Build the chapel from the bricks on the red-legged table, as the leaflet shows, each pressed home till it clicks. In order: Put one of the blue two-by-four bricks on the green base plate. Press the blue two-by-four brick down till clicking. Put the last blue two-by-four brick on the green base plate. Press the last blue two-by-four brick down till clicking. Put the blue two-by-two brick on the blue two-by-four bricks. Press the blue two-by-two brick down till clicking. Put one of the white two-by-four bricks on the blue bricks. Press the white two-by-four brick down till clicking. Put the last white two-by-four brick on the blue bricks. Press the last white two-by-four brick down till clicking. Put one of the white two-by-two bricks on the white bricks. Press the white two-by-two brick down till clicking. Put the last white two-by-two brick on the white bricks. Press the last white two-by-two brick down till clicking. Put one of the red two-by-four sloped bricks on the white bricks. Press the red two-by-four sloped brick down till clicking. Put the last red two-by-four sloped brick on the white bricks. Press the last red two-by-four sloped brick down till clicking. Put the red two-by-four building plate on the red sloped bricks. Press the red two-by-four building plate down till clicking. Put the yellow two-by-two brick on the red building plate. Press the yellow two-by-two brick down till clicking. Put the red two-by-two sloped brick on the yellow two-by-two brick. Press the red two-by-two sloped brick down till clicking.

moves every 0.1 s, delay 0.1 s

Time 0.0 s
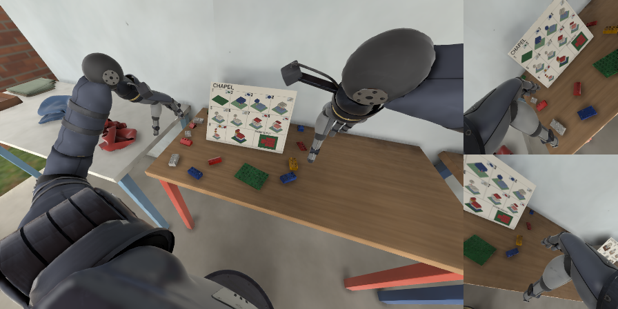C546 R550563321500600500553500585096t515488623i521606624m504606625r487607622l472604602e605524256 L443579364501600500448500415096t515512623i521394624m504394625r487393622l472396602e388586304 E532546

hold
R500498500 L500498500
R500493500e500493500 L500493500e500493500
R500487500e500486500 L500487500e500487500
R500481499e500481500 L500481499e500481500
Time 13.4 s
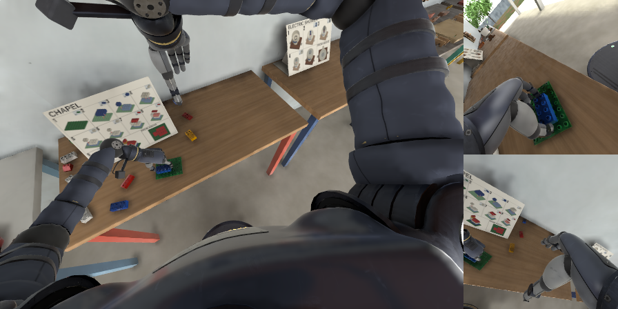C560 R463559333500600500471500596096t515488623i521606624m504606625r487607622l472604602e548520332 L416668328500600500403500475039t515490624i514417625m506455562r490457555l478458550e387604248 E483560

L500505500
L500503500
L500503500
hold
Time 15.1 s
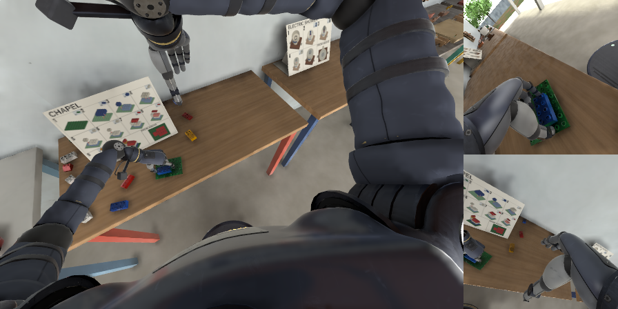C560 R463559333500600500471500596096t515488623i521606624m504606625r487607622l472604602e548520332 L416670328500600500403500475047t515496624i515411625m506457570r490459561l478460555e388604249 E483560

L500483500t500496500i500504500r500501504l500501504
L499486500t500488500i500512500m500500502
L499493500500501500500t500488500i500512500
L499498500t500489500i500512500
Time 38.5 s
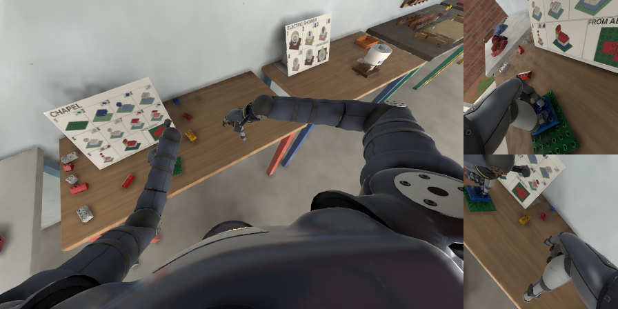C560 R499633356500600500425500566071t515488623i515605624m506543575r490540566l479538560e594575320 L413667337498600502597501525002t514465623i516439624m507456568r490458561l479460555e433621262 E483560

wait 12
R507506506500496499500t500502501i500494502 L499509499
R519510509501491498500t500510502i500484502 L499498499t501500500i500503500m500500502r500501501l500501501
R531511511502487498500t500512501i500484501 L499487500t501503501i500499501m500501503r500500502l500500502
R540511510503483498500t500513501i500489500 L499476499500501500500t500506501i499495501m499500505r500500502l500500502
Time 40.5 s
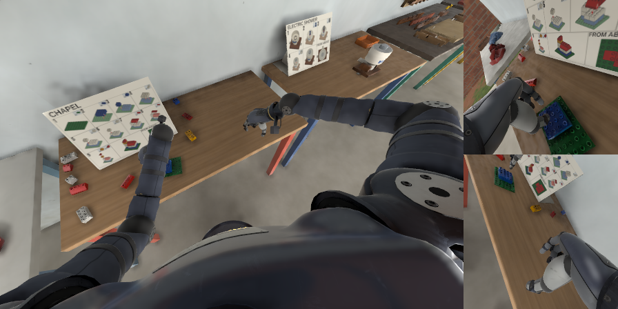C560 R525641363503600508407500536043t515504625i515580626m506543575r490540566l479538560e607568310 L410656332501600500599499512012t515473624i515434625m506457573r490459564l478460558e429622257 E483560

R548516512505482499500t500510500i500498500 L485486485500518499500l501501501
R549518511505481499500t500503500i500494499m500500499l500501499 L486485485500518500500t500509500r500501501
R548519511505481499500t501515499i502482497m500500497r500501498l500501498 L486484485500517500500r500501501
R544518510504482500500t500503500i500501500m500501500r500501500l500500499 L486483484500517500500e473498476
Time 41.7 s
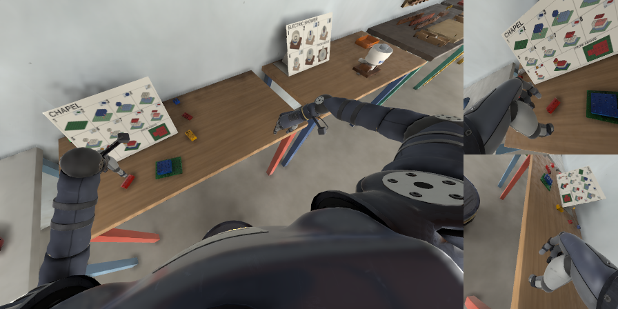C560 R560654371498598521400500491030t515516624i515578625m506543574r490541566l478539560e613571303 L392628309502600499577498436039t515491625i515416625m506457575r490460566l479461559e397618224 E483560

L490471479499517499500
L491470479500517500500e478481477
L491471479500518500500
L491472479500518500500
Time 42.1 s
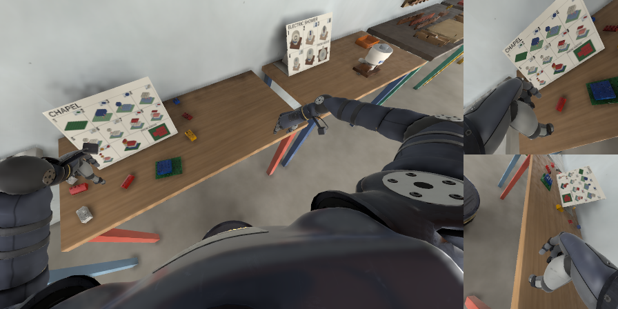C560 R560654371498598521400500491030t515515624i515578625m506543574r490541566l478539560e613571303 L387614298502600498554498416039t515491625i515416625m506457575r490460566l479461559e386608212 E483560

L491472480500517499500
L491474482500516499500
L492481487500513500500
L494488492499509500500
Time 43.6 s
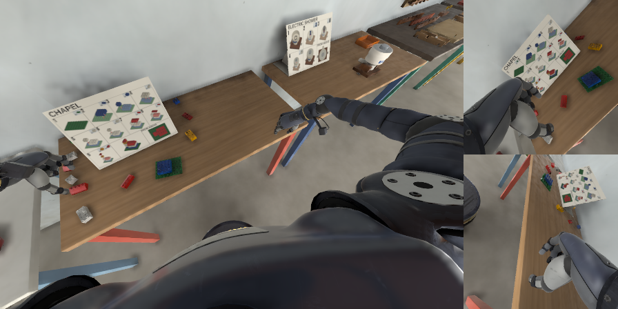C560 R561653371498598521400500491030t515516624i515578625m506543574r490541566l478539560e613570302 L382601289501600498529497404039t515491625i515416625m506457575r490460566l479461559e381601205 E483560

hold
B501500501
B508500509
B519500522
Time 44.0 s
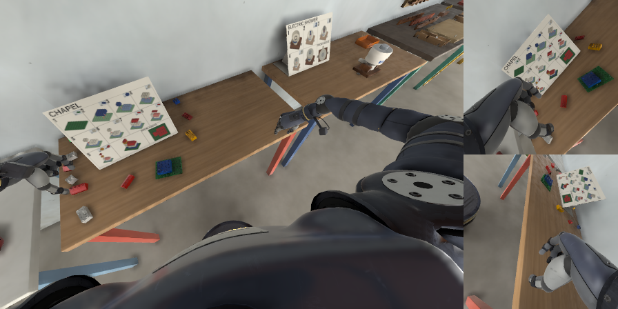C560 R561653370498598521400500491030t515516624i515578625m506543574r490541566l478539560e613570302 L382601290501600498529497404039t515491625i515416625m506457575r490460566l479461559e381601205 E483560

R498501503500499500500 B530501535
L497503504 B541502546
B550502556
R497501502 B556503563
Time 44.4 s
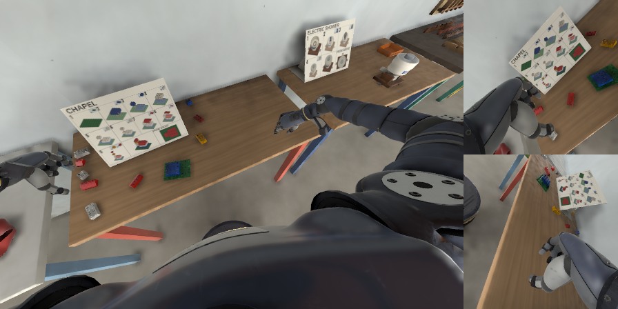C560 R560653371498598522401500490030t515515624i515578625m506543574r490541566l478539560e610570308 L382601289501600498529498404039t515491625i515416625m506457575r490460566l479461559e380602205 E483560

L498501500 B561504570
L498500499 B564504572
B564504571
B562504570
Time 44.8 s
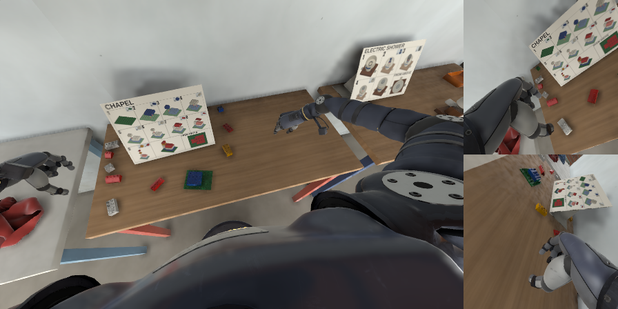C560 R560653371498598521401500490030t515515624i515578625m506543574r490541566l478539560e613571302 L382601289501600498529498404039t515491625i515416625m506457575r490460566l479461559e380602205 E483560

B558504566
B552503558
B544502548
B534502537
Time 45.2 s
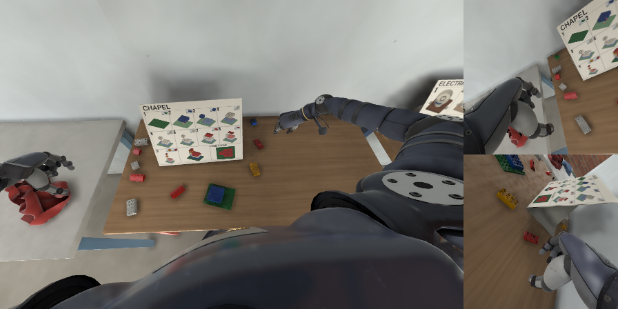C560 R560654370498598521401500490030t515516624i515578625m506543574r490541566l478539560e613571301 L382601289501600497529497404039t515491625i515416625m506457575r490460566l479461559e381601204 E483560

R502499497 L502499498 B522501525
B511501511
R504498496 L503498497501500500500
hold
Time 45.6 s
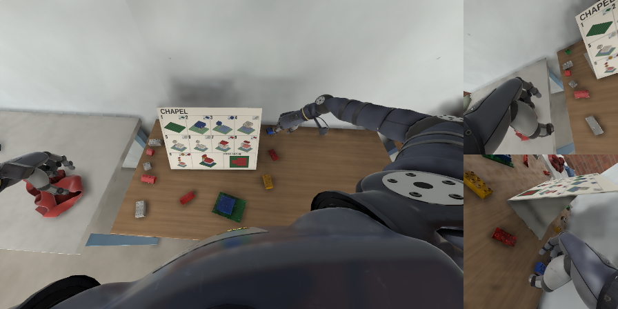C560 R561654370498598521401501490030t515516624i515579625m506543574r490541566l478539560e614570301 L382602289502600497529497404039t515491625i515416625m506457575r490460566l479461559e382601204 E483560

hold
hold
hold
hold
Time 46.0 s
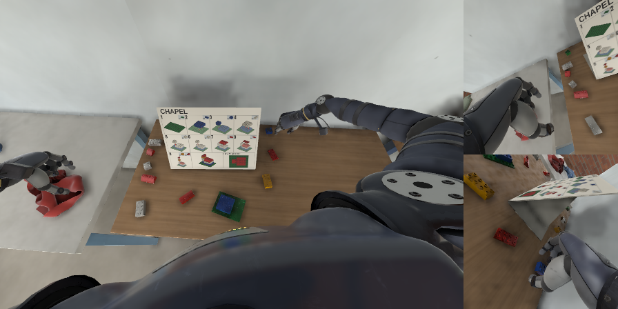C560 R561653370498598521401500490030t515516624i515579625m506543574r490541566l478539560e613570302 L382601289502600498529498404039t515491625i515416625m506457575r490460566l479461559e381602204 E483560

hold
hold
hold
R495504511 B500500500
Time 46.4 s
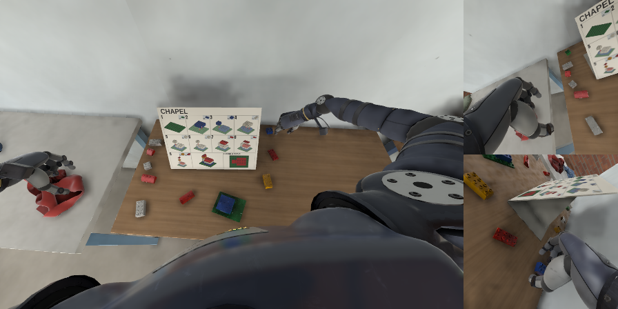C560 R561653371498598521401500490030t515516624i515579625m506543574r490541566l478539560e613570302 L382601290502600498529498404039t515491625i515416625m506457575r490460566l479461559e381602205 E483560

R491509524
R486513535
R484515541
R486513535
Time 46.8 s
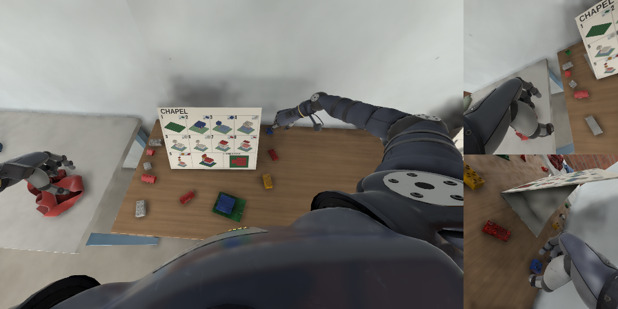C560 R557657380498598521401500490030t515516624i515579625m506543574r490541566l478539560e606576309 L382601290502600498529498404039t515491625i515416625m506457575r490460566l479461559e381602205 E483560

R490509524
R495503512
R499501503
R501500500501501500500
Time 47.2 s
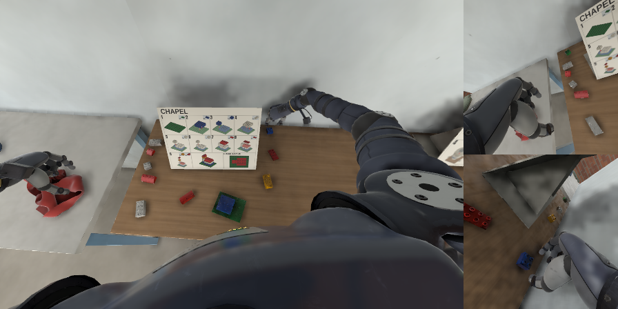C560 R553661391498598521401500490030t515516624i515579625m506543574r490541566l478539560e592582317 L382601289502600498529498404039t515491625i515416625m506457575r490460566l479461559e381602204 E483560

hold
hold
R497506496500497500500
R494512492500494500500
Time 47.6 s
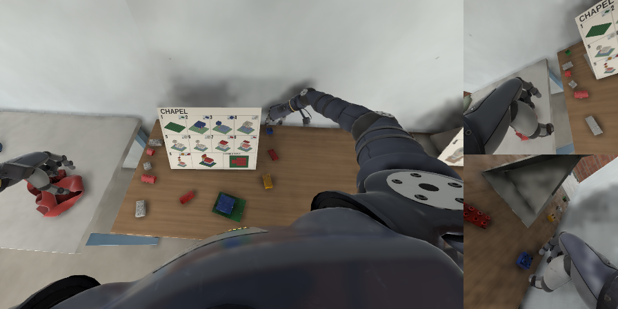C560 R553661391498598522400500491030t515516624i515579625m506543574r490541566l478539560e593582317 L382601289502600498529498404039t515491625i515416625m506457575r490460566l479461559e381602205 E483560

R495516494
R498517498
R500515500e491505503
R500513500
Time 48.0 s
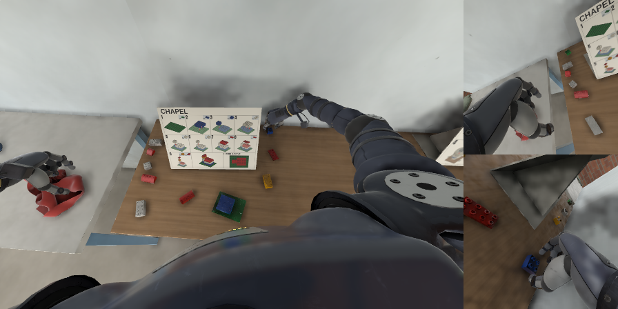C560 R551667389497598521401500485030t515516624i515579625m506543574r490541566l478539560e589585317 L382601290502600498529498404039t515491625i515416625m506457575r490460566l479461559e381602205 E483560

R500508500
R500505499
hold
hold
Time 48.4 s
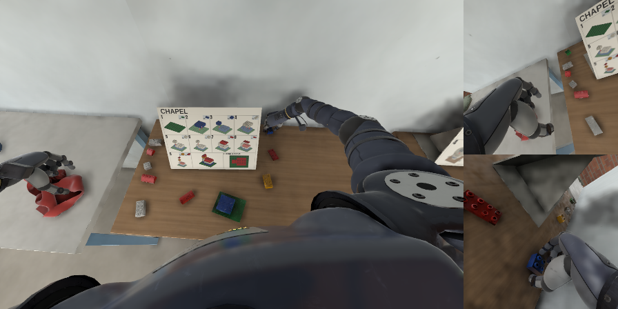C560 R551671389497598521401500485030t515516624i515579625m506543574r490541566l478539560e587587318 L382601289502600498529498404039t515491625i515416625m506457575r490460566l479461559e381602205 E483560

Rt500505500i500496500
Rt500513500i500488500
Ri500488500
Rt500501500i500498500
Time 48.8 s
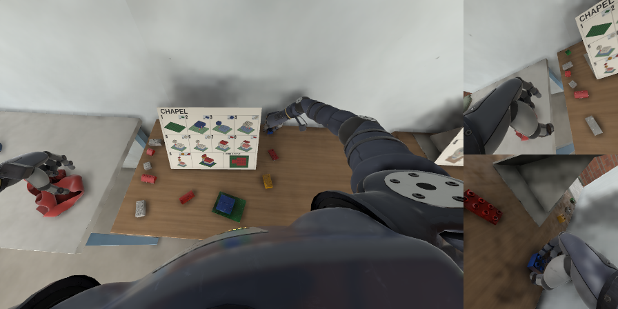C560 R551671389497598521401500485019t515523625i515571626m506543574r490541566l478539560e587587318 L382601289502600498529498404039t515491625i515416625m506457575r490460566l479461559e381602205 E483560

Rt500506498i500494498m500500499r500500499l501500499
Rt501513496i502487496m500500497r500500497l501500497
Rt501518495i502483495
Rt501516496i502484496m500500497r500500497l501500497
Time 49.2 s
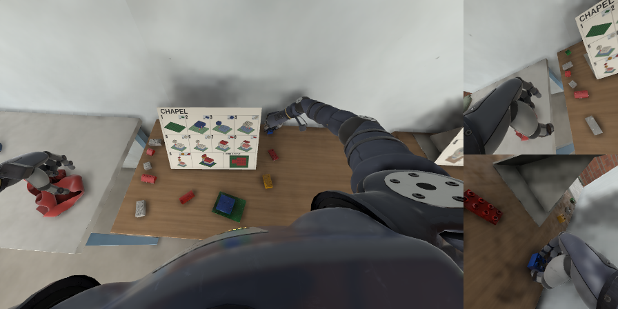C560 R551671389497598522401500485014t515527624i516568625m506543572r490541563l479539557e587587318 L382601289502600498529498404039t515491625i515416625m506457575r490460566l479461559e381602205 E483560

Rm500500497r500500497l501500498
Rm500500497l500500498
Rm500500497r500500497l500500498
R500499500m500500497l500500498
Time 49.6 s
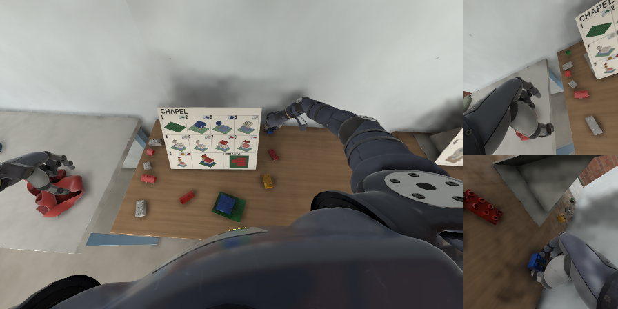C560 R551671389497598522401500485014t515527624i515568625m506543568r490540560l479539555e587587318 L382601289502600498529498404039t515491625i515416625m506457575r490460566l479461559e381602205 E483560

R500494500m500500497r500501497l500501498
R500487499
R503476490500502500500m500500497r499501498l500501498
R506467480500504500500
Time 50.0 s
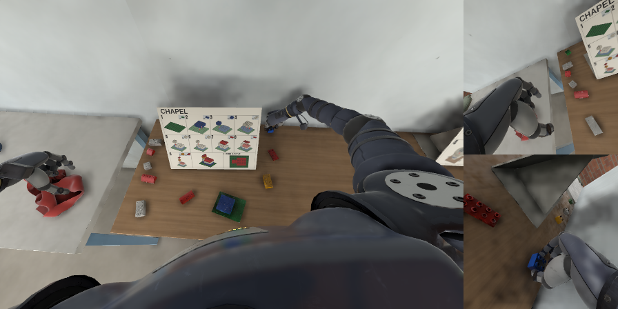C560 R551667388497598522401500486014t515527624i515568625m506543565r490541558l479540553e589585317 L382601289502600498529498404039t515491625i515416625m506457575r490460566l479461559e381602204 E483560

R508461472500505500500
R508459468500506500500m500502499r500501499l500501499e543466475
R507458468500506500500
R505458468499505501500
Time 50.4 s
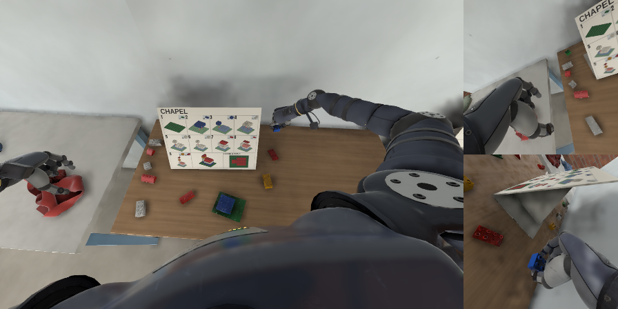C560 R555648374500597523400501495015t515527624i515568625m506545563r490542556l478541551e612569304 L382601290502600498529498404039t515491625i515416625m506457575r490460566l479461559e381602205 E483560

R504459467499505501500
R503460466500506501500
R498462464500507500500
R492466462499508500500
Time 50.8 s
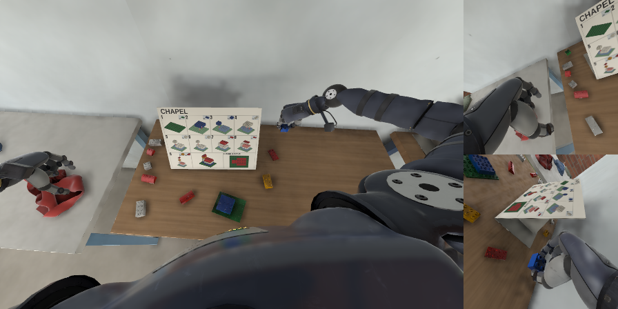C560 R556633361501597523400500504015t515527624i515568625m506545563r490542556l478542551e621559294 L382601289502600498529498404039t515491625i515416625m506457575r490460566l479461559e381602204 E483560

R481472462499510501500
R471480464499511500500
R462491467499512500500
R457499471499513500500
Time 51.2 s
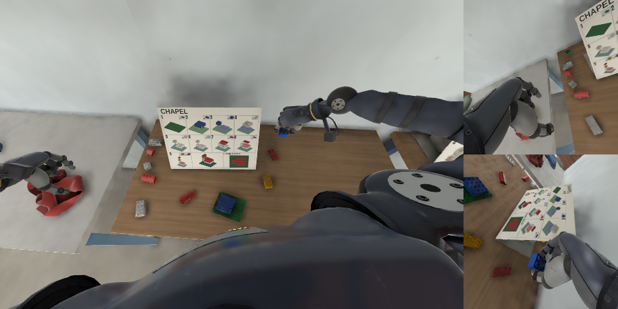C560 R547622345505597522402501519015t515527624i515568625m506545563r490542556l478542551e627551284 L382601290502600498529498404039t515491625i515416625m506457575r490460566l479461559e381602205 E483560

R454506474499513500500
R454510477500514501500
R455515478500515501500e476535533
R456518479500516500500e468542536
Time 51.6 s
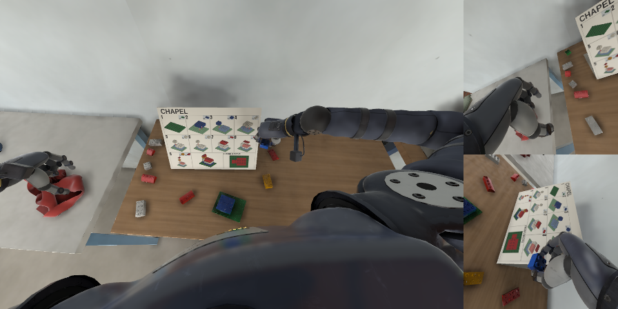C560 R527625333509598520407501538015t515527624i515568625m506545563r490542556l478542551e622559292 L382601289502600498529498404039t515491625i515416625m506457575r490460566l479461559e381602205 E483560

R457523481501517500500e461549534
R460528482501517500500
R463532481500516500500
R468534481500514500500
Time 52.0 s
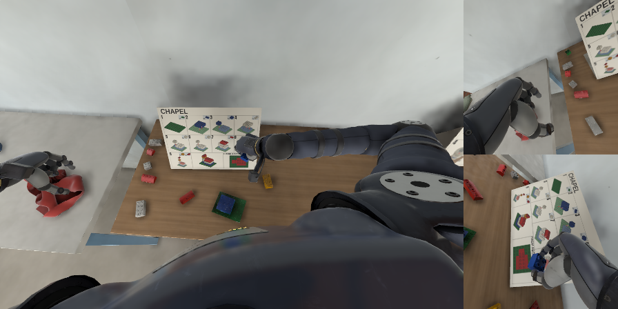C560 R509636325513598517420500560015t515527624i515568625m506545563r490542556l478542551e606579306 L382601289502600498529498404039t515491625i515416625m506457575r490460566l479461559e381602204 E483560

R478529484501510500500
R487521489501505500500
R495512494500502500500
R499504498
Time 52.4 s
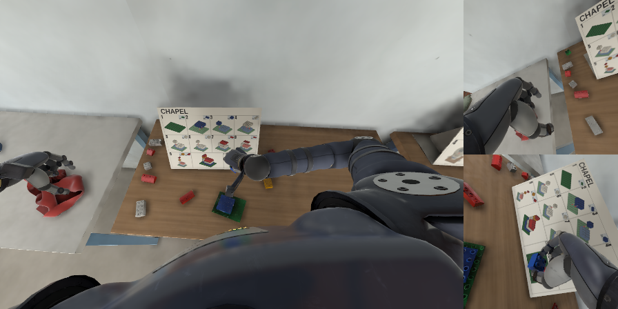C560 R501647319515598515428500569015t515527624i515568625m506545563r490542556l478542551e592596307 L382601290502600498529498404039t515491625i515416625m506457575r490460566l479461559e381602205 E483560

hold
hold
B500500499
B500500491
B500500476
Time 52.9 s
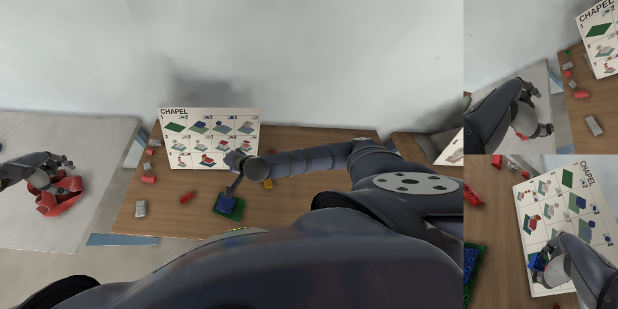C560 R501648319515598515428500570015t515527624i515568625m506545563r490542556l478542551e591597307 L382601289502600498529498404039t515491625i515416625m506457575r490460566l479461559e381602205 E483560

L501500501 B500500459
R502500501 B500500446
L502499502 B500500437
R501500500 B500500434
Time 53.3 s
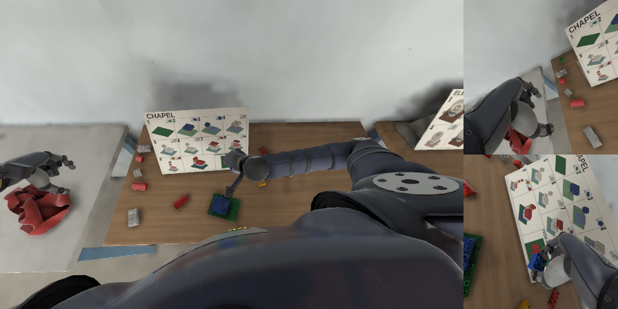C560 R501648319515598515428500570015t515527624i515568625m506545563r490542556l478542551e594597304 L383601290502600498529498404039t515491625i515416625m506457575r490460566l479461559e381602208 E483560

B500500435
B500500441
B500500451
B500500466
